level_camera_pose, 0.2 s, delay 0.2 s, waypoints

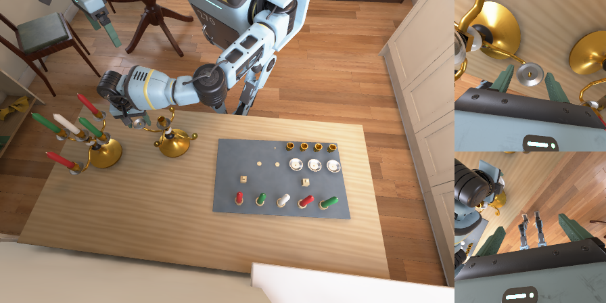R -392 433 613, 0 100 0, -72 0 69, 110. L -370 706 454, 0 100 -1, -99 0 -12, 65. Base. Camera 837, -2 91 42, 100 3 0
R402608403500600500428500569110 L407677364500600499401500488065 B500500500

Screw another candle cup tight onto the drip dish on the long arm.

L407672364500600499401500488065
